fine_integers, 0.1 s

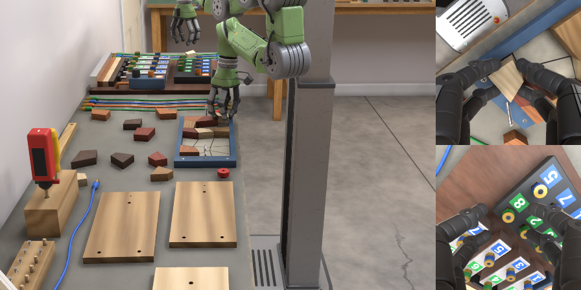R 307 -532 129, 0 0 -100, -76 65 0, 45, tips 19 -31 147, 18 30 147, -18 30 147, -18 -30 146. L 161 105 45, 9 9 -99, 56 82 13, 15, tips 19 15 146, 18 -16 146, -18 -16 146, -18 19 146. Base. Camera 176 1808 679, 0 -92 -40, -100 0 0
30659,-53171,12850,13132,-28507,-26,4546,1887,-3115,14701,1842,3031,14690,-1842,3017,14661,-1842,-2995,14639,16085,10547,4538,9181,29356,1757,1528,1882,1521,14578,1842,-1608,14577,-1842,-1642,14551,-1842,1866,14605,0,0,0

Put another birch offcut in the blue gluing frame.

30616,-53198,12835,13132,-28510,-38,4531,1887,-3177,14701,1842,3094,14682,-1842,3049,14667,-1842,-2938,14631,15880,10412,4237,9127,29236,1980,74,1879,1252,14486,1842,-996,14397,-1842,-1039,14387,-1842,1065,14478,4,1,0
